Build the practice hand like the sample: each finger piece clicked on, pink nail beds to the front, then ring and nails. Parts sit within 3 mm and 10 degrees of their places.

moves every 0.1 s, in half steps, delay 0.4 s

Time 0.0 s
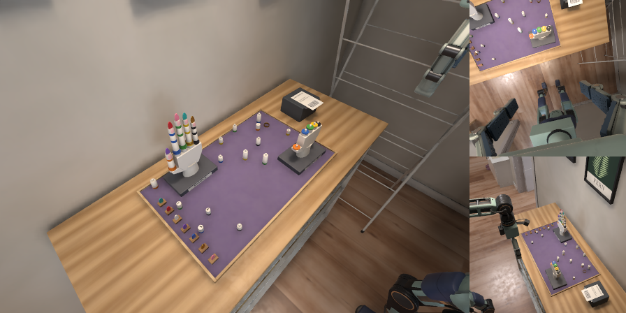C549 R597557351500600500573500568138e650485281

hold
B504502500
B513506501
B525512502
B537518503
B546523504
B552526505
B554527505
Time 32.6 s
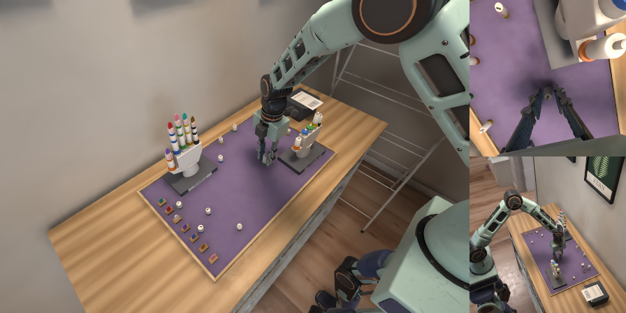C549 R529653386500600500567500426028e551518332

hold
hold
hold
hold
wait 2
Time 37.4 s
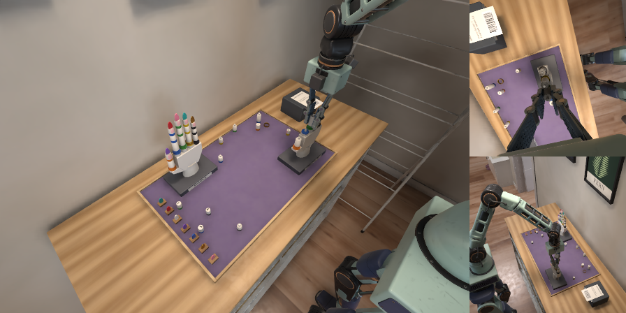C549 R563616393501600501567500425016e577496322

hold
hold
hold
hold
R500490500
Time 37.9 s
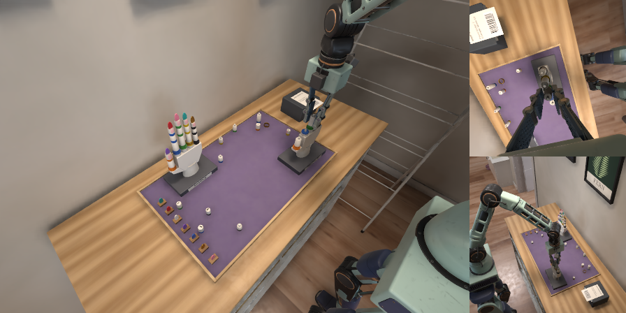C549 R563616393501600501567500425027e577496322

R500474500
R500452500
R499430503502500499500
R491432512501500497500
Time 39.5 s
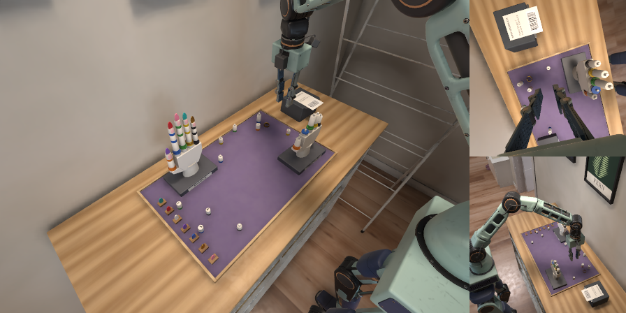C549 R543616420506600504567499425028e563512337

R459566559504500500500
R471562544503500498500
R484546524
R494528509
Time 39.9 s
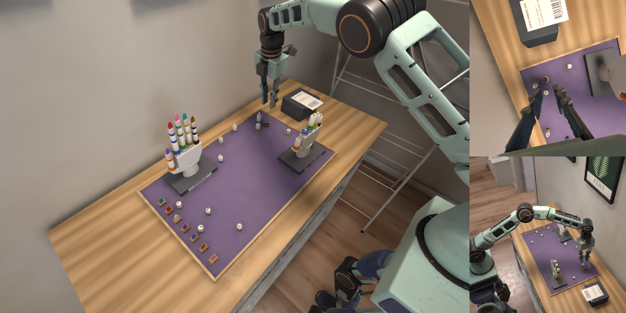C549 R533629435508599506567499425028e556531350

hold
R500502500
hold
hold
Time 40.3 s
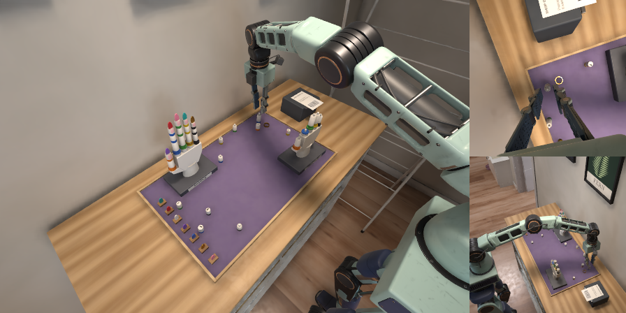C549 R527641443510599507566499425028e555551359

R500522500
R500544500
R500554500
R500546500
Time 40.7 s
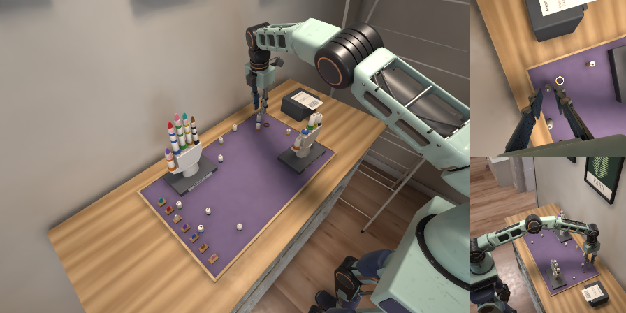C549 R527642443510599508567499425028e555551359

R500530500
R500514500
hold
R500500500
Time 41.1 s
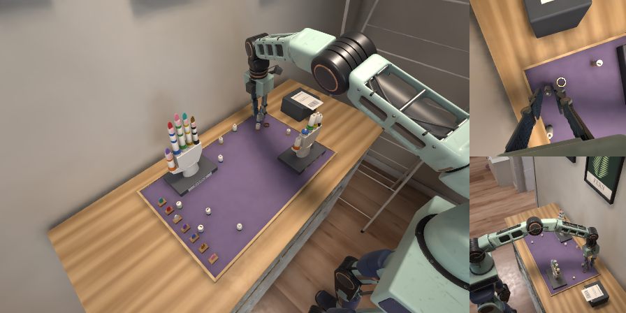C549 R527650443510599508567499425028e554555360

R500500500501500502472
hold
hold
hold
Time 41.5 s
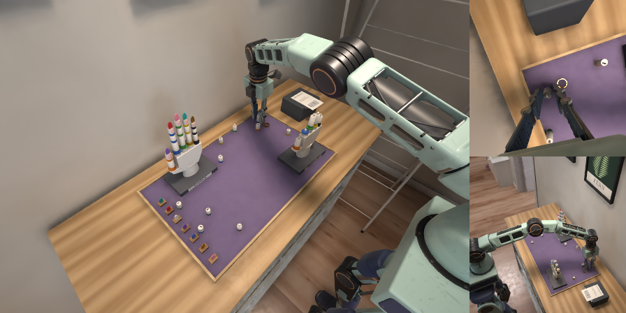C549 R527653443510599508567499425028e554557360

hold
hold
R500496500
R500482500
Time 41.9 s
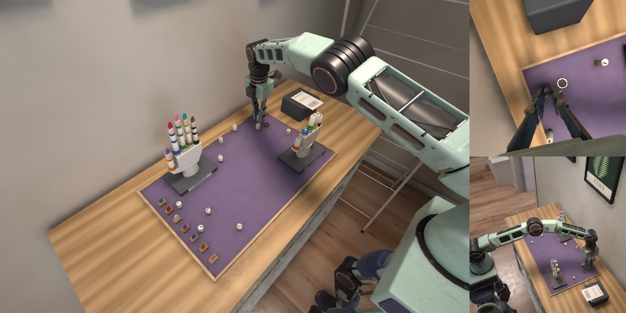C549 R527653443509599508567500425017e554556360

R500462496
R499442475
R498430452
R499432427499500498500e479406436
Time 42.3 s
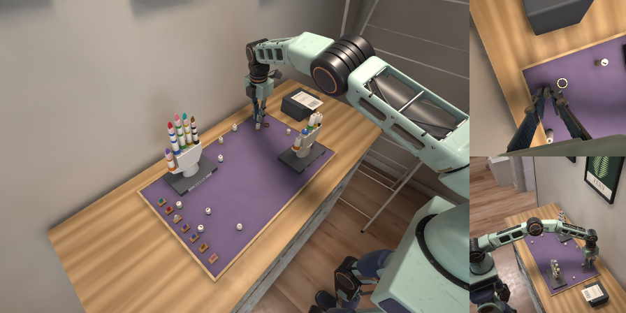C549 R527652443509599508566500425016e554556360

R505444414
R512448410
R522448414
R531448417
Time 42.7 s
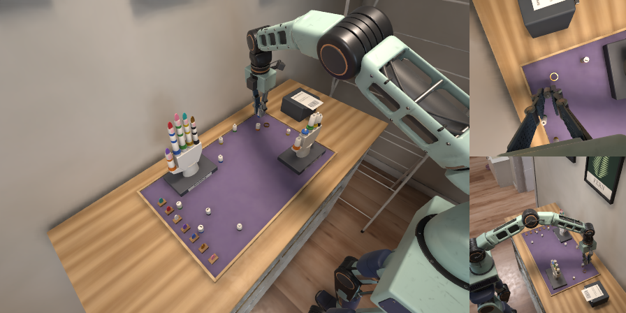C549 R527640436508599509567501425016e553543354

R538448417
R548446423
R557448429
R567450437
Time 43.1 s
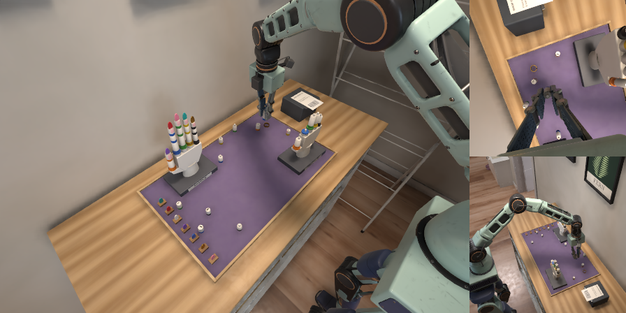C549 R530628416508599509567501425016e552523338

R573454443
R575464451
R568478462
R547496478
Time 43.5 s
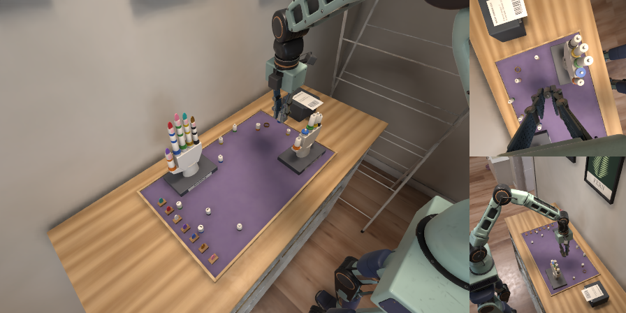C549 R541617400508599509566501425016e560506323

R525512491
R509512499
hold
hold
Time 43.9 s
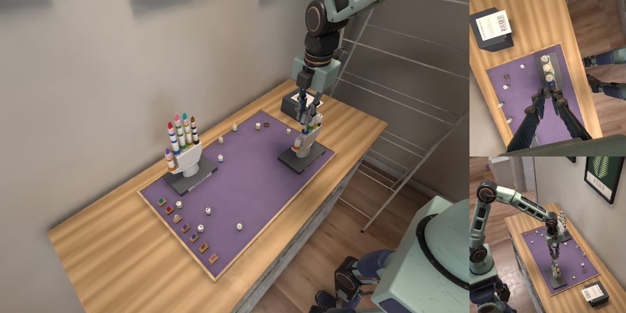C549 R556610389508599508567501425016e573495313

hold
R500508500502500499500
R500516500
R500520500
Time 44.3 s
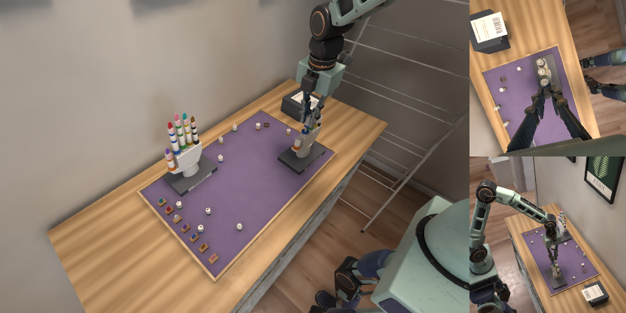C549 R558612389509599508566500425016e574494313

R499518503501500502500
R501518502
R500520500
R500520500
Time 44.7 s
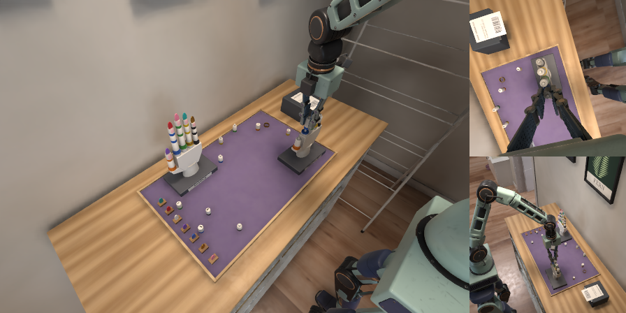C549 R558614389510599508566500425016e573495313

R501524502
R501526502
R501528502
hold
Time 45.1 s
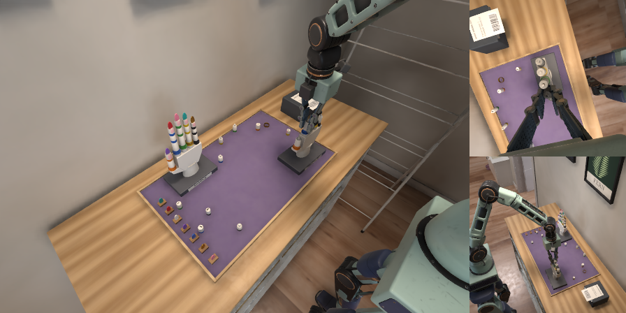C549 R558617389509599509566501425016e572496315

hold
hold
R501526502
hold
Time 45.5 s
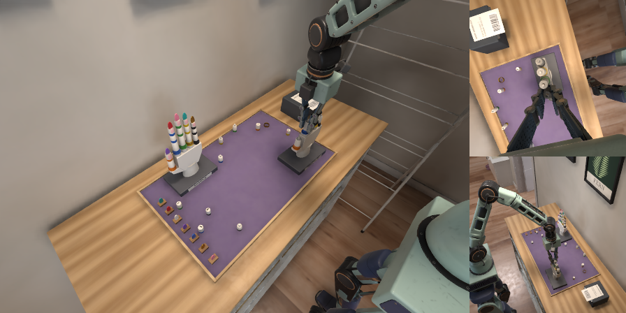C549 R558617389509599509566501425016e571496315

R501516502
R500508500
R500500500
R500494500
R500492500
hold
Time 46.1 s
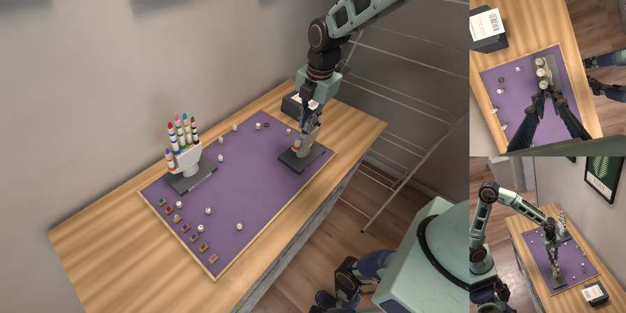C549 R558618389509599509566501425016e571496315

hold
R500492500500500500512
hold
hold
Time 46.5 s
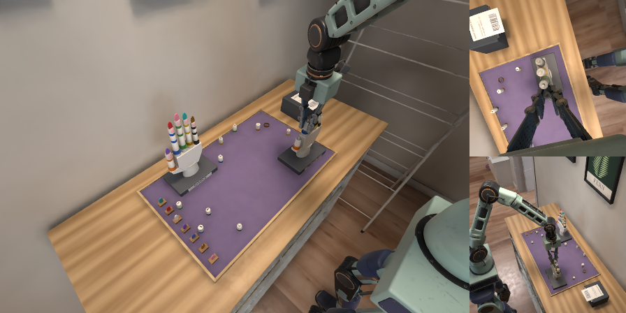C549 R558618389509599509566501425016e572496315

hold
R500494500
R500476500
R498452501498506501500
R496430505498514501500
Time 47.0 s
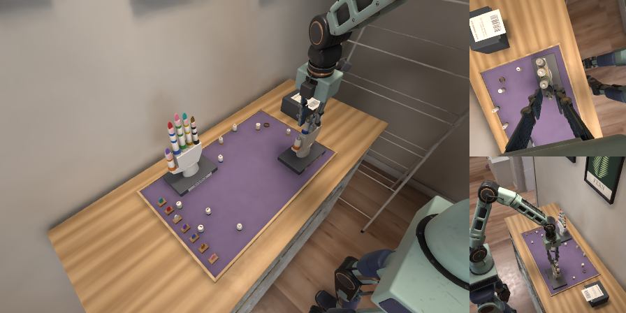C549 R558616389509599509566501425028e572495314

R489432516498518501500
R477454531498516504500
R466490544497516502500
R462528552497518502500
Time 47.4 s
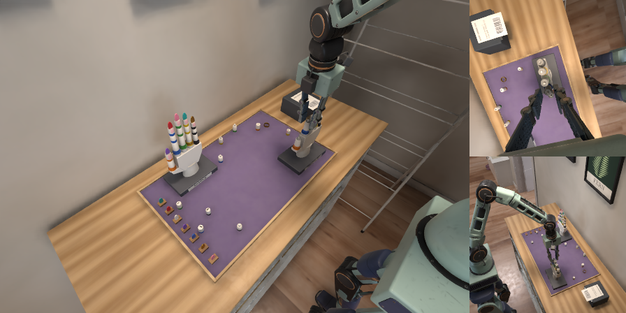C549 R558611389508599508565501424028e574494313

R458554554498520504500
R458564557499522503500
R455566561500522504500
R453566560499522506500
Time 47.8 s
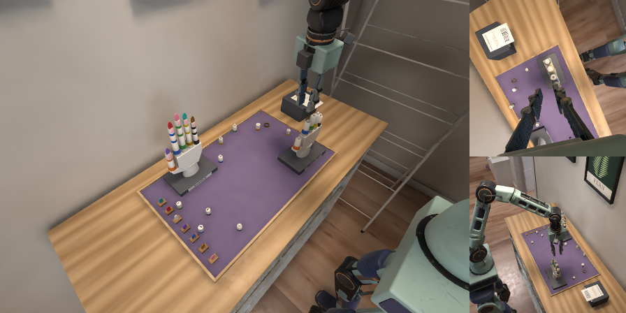C549 R553601395508600506555501416028e573495315

R454568559499522506500
R457568560500522504500
R456570558501522506500
R456572558501522506500
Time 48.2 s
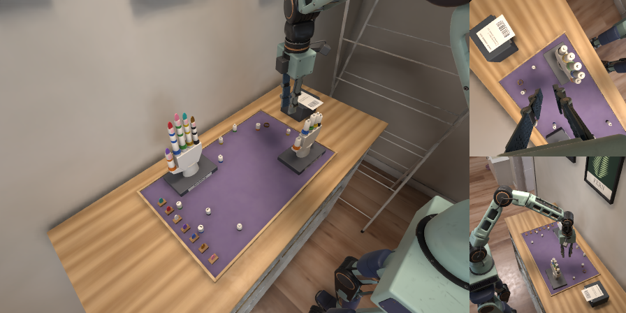C549 R544613408507600503541500409028e560508328

R459572556501522506500
R463572551501522506500
R473564536500516504500
R486548518502510503500
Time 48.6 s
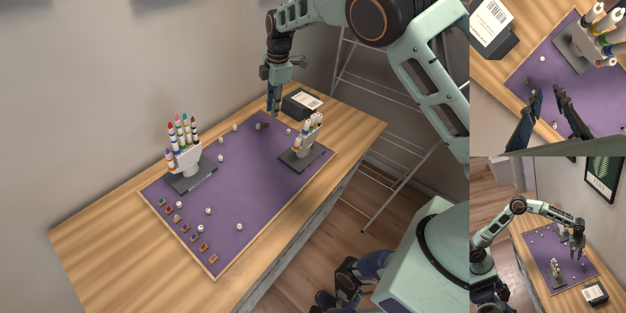C549 R534628420504600500525499403028e553525342

R495528508
hold
R500504500
hold
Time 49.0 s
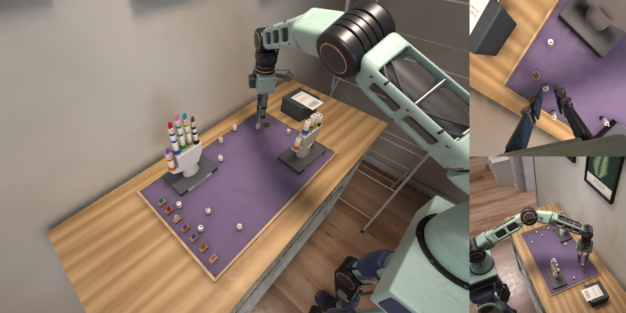C549 R527643431501600499510499401028e551543353

hold
R500514500
R502528499
R502534499
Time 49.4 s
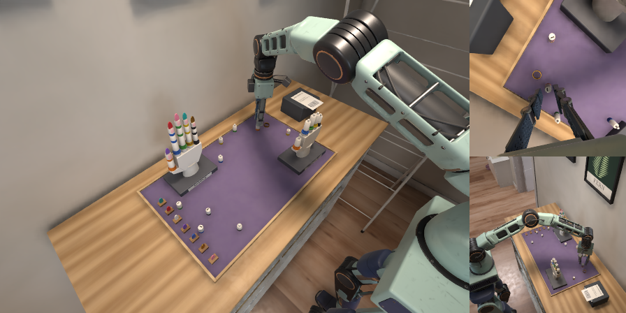C549 R526647432500600500508500400028e551545353

R500528500
R500518500
R500510500500500500472
hold
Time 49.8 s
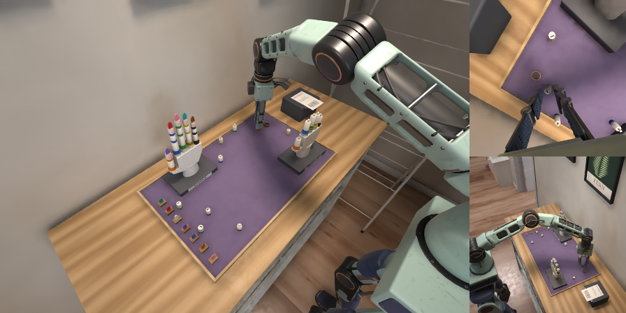C549 R526650431500600500509500400028e551546354

hold
hold
hold
hold
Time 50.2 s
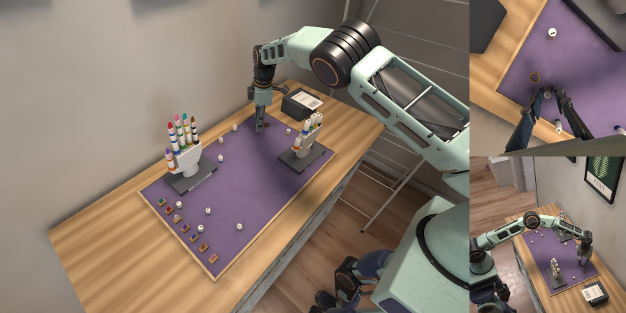C549 R526654431500600500509500400028e550549355

R500498500500498500500
R500484500500490500500
R501468497500478500500
R505450492500456500500
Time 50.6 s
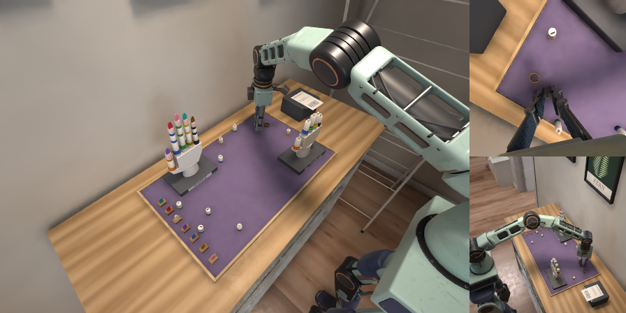C549 R526654431500600500509500400016e550549355

R509440485500436500500
R512434478500426500500
R515436472499424498500
R519440467499424498500e518440472
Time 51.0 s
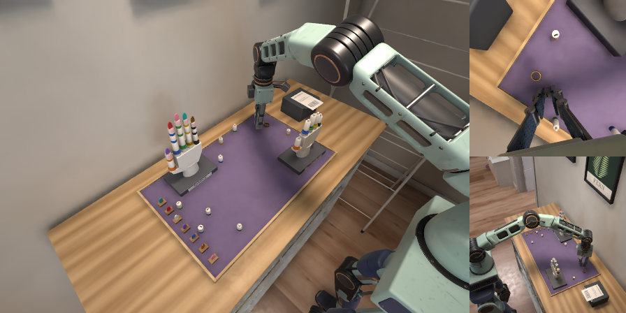C549 R526651431500600500517500401016e551546354

R522442463499424498500e523438469
R523444462499426498500
R523446462499426498500
R524448459499424498500
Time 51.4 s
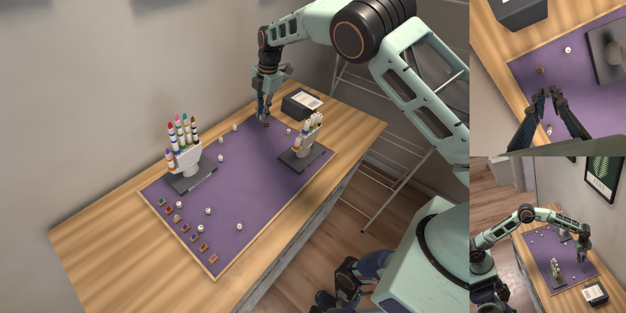C549 R529637427500600501564501423016e555532350

R525448456497424499500
R526448455497424499500
R526450455499424498500
R525452456499424498500
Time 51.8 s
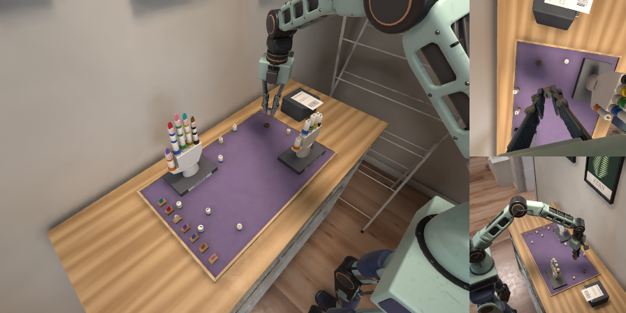C549 R534625418500600501596500471016e562518343

R525452456499424498500
R526452455499426498500
R526450455497426499500
R525450454497424499500
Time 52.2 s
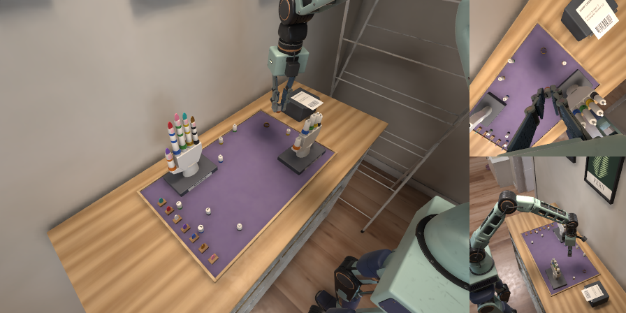C549 R539613409500600501596500528016e571506335

R526454455500426500500
R526456455500426500500
R526464455499428498500
R520500464499432498500
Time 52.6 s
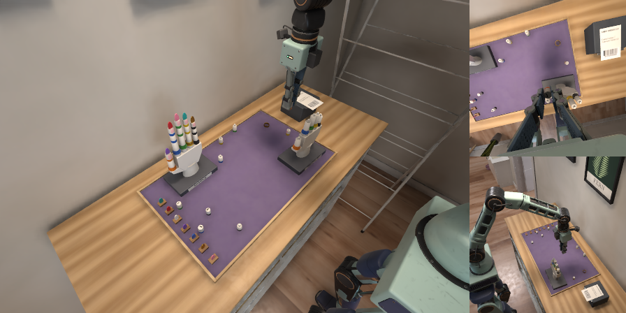C549 R545603399500600501565499576016e581497327

R515536474499432498500
R509558488499430498500
R504566495500428500500
R501570497500426500500
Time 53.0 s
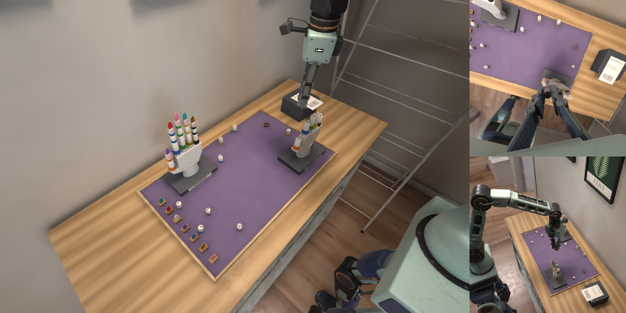C549 R551593388500600501515499599016e591490317

R500566500500434500500
R500554500500458500500
R500538500501482502500
R502520499
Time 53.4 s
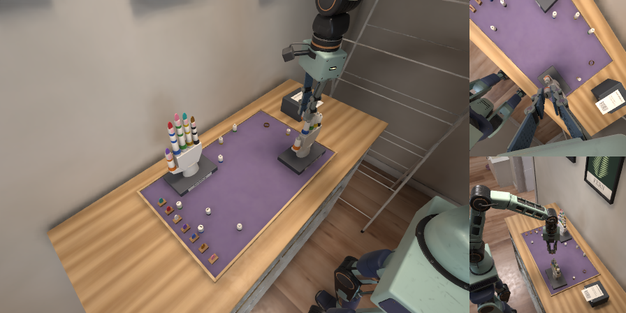C549 R553604385501600500462500592016e591491319

hold
hold
hold
R498508501
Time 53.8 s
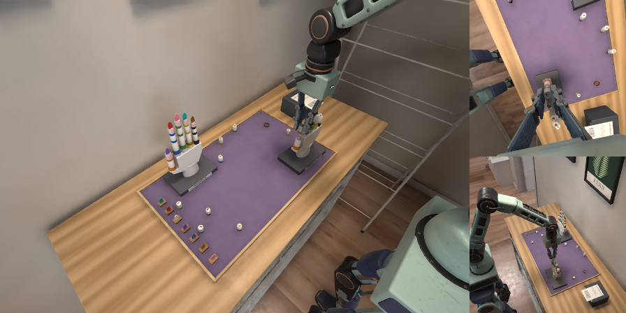C549 R553616385500600500433500575016e589493325

R498518501499502498500
R500520500
R500518500
R500518500
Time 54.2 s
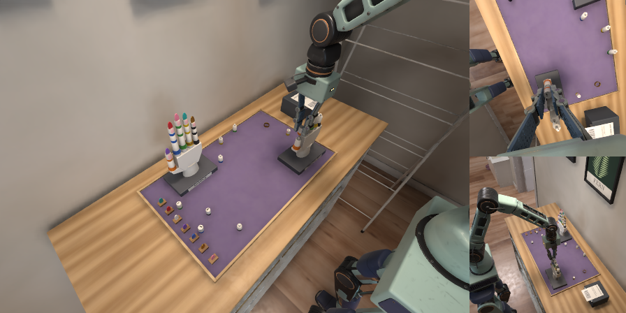C549 R553617385500600500433500575016e589493325

R500520500
R500520500
R500526500
R500528500
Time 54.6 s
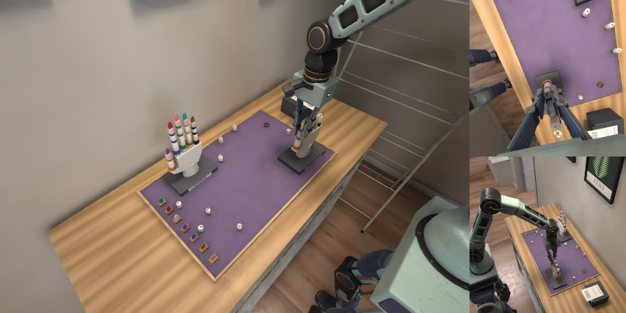C549 R553621385501600500434501575016e588495327

R498528501
hold
hold
R498518501
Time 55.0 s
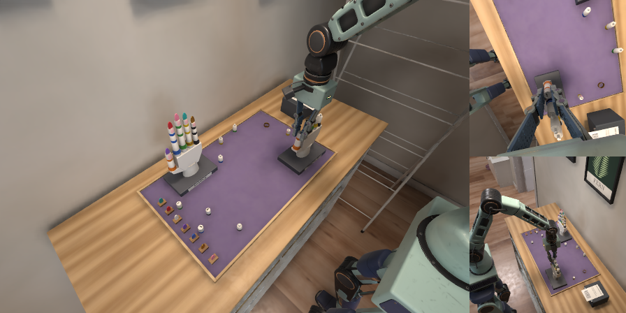C549 R553622384501600500434500575016e587495328

R498508501
R498500501
R498494501
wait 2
R498494501500500500512
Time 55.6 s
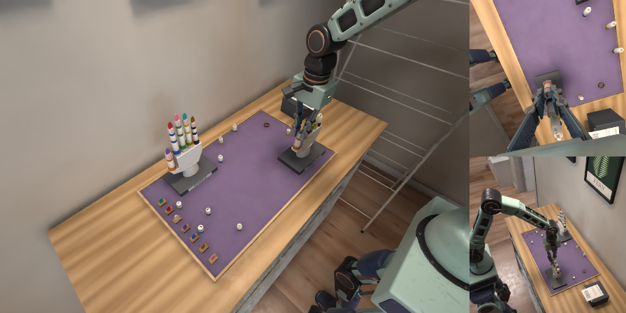C549 R553622385501600500434501575016e587495328

hold
R500496500
hold
R502498499
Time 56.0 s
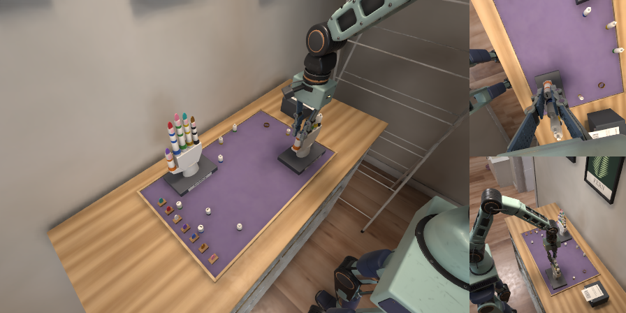C549 R553622385501600500434501575016e588495328

R502482499
R499464498
R491452489
R480454475
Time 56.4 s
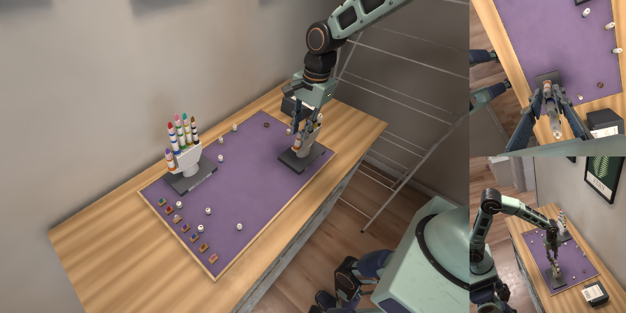C549 R553621385501600500434501575028e588495328

R463484452
R449516433
R441534424
R440538422
